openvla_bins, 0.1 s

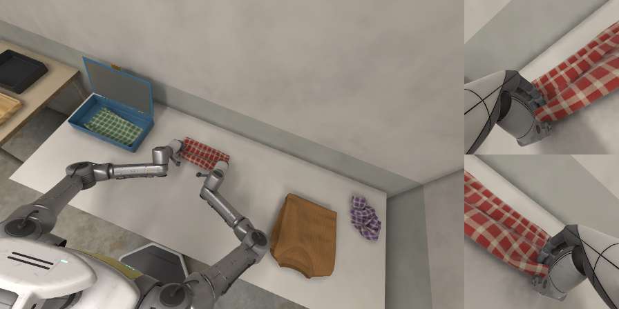R -77 97 1269, -9 37 92, 37 -85 38, 24, tips 16 35 131, 24 74 134, 7 78 134, -11 78 131. L -307 -8 1290, -10 37 92, -37 85 -38, 23, tips 16 -36 131, 24 -73 134, 6 -78 134, -11 -77 131. Base. Camera 1982, 14 -47 -87

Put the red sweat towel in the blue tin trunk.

128 128 128 128 128 128 45 128 125 129 128 129 129 128 128 128 128 127 128 128 128 128 128 128 128 94 127 137 130 129 124 129 128 126 129 128 126 128 128 128 128
